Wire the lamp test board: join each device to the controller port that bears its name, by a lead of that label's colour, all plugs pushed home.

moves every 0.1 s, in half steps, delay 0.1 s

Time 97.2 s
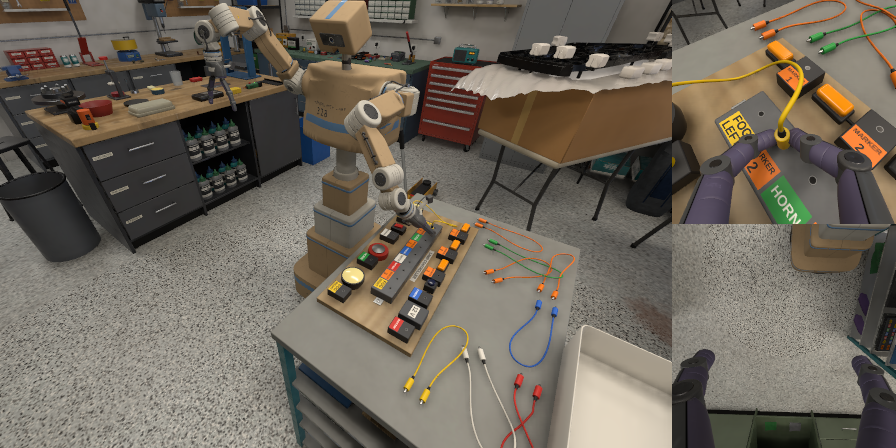C537 R394582552499600498579500438126t500426646i500574647e424520601 L586662456569568523531501405007t500511645i500488646e524575487

hold
hold
hold
hold
L500490502
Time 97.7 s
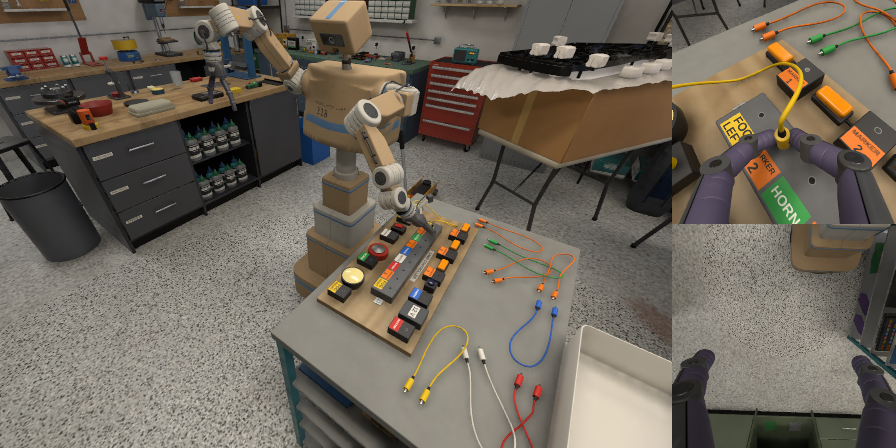C537 R394582552499600498579500438126t500426646i500574647e424520601 L586662456569568523531501405007t500511645i500488646e524575487

L500488502
L498486502
L498488502
L500492502
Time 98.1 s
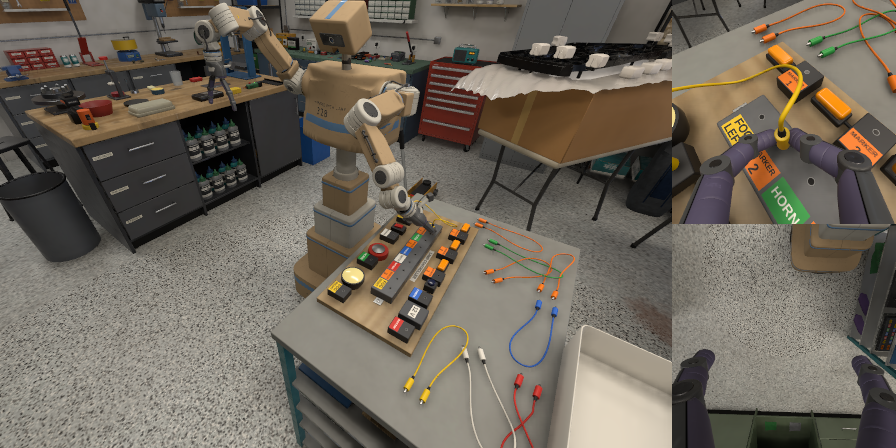C537 R394582552499600498579500438126t500426646i500574647e424520601 L586660456569568523531500405007t500511645i500487646e524574487

L500494502
hold
hold
L500498504
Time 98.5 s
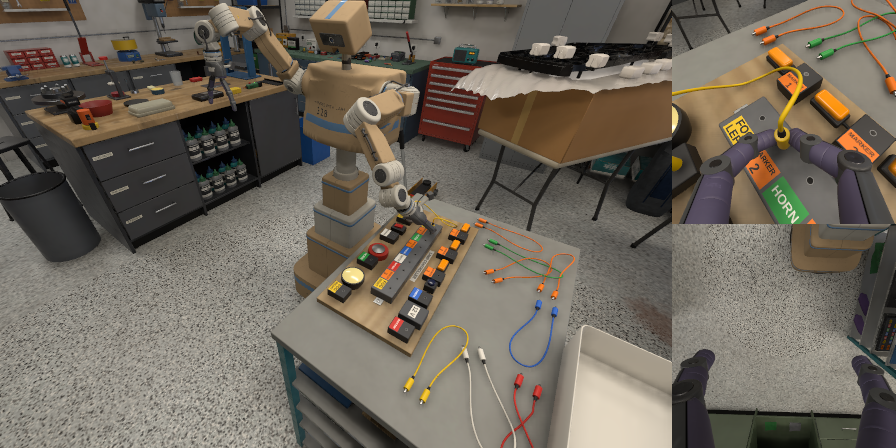C537 R394582552499600498579500438126t500426646i500574647e424520601 L586659456569568523531500405007t500511645i500488646e524573487

hold
L500496504
L503490506
L507482509t500468480i500545465
L512484517
L516490522502500500500
